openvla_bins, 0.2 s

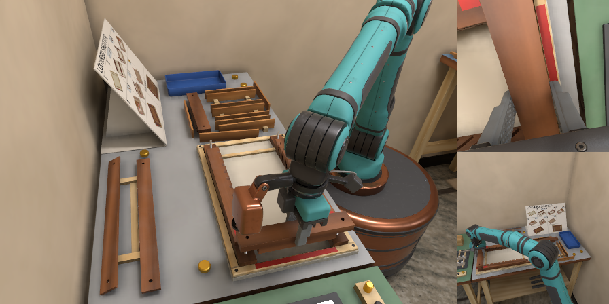R 137 158 663, -2 78 62, 24 60 -76, 39. Camera 607, 2 -78 -62

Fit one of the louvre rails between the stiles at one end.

128 130 130 128 128 128 68
